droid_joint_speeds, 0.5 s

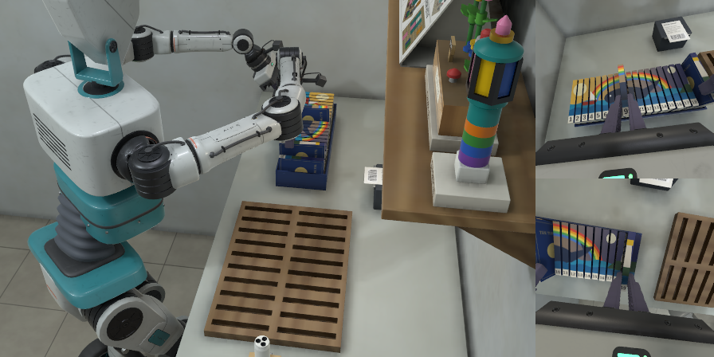R joints 95 12 -97 63 97 -88 98, 564 -74 141, 0 -2 -100, -74 -67 1, 14. L joints 84 22 -86 60 93 -51 -14, 702 56 146, 42 -46 -79, -74 -67 -1, 14. Torso joints 321. Base. Camera -421 -1214 1191, 49 62 -62, 78 -63 -1

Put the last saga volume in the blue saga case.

[-0.09, 0.00, -0.02, -0.01, -0.06, 0.08, -0.01, 1.00, -0.09, -0.02, 0.00, -0.04, -0.03, 0.07, -0.04, 1.00, 0.001, 0.000, 0.000, 0.000]
